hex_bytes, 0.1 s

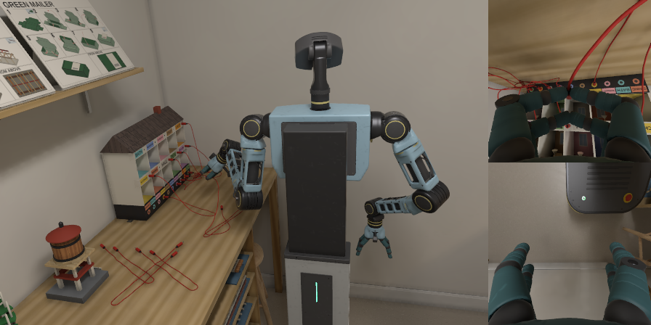R 478 1022 1438, 0 100 0, -96 0 27, 112, tips 19 -66 131, 19 66 131, -19 66 131, -19 -66 131. L -236 714 1694, -61 72 35, -50 0 -87, 2, tips 19 8 109, 19 -10 109, -19 -5 108, -19 6 107. Base. Camera 1681, -3 36 93, 100 8 0

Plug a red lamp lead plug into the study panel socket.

8008008008008008000008008008008008008008008008008008008007FB80281079077E7A5FFB80080D80D8007F380D8007FA80D800800800800800800
